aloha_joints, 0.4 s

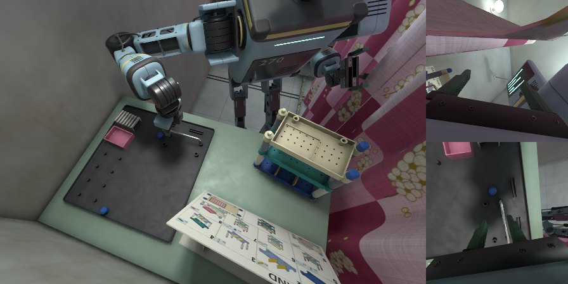R joints 142 104 -110 134 -94 108 -30, 270 -478 116, -9 -13 -99, -87 50 1, 43. L joints -24 4 3 143 -12 51 104, 252 223 224, 55 -24 80, -81 9 58, 110. Torso joints 429. Base. Camera 682 -383 741, -45 6 -89, 20 98 -3
[-0.418, 0.072, 0.055, 2.501, -0.202, 0.898, 1.824, 1.00, 2.475, 1.819, -1.912, 2.340, -1.633, 1.885, -0.524, 0.39, 0.429, 0.000, 0.000, 0.000]

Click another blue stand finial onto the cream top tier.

[-0.417, 0.071, 0.054, 2.503, -0.202, 0.895, 1.824, 1.00, 2.230, 1.979, -1.833, 2.236, -1.743, 1.712, -0.610, 0.39, 0.428, 0.000, 0.000, 0.000]
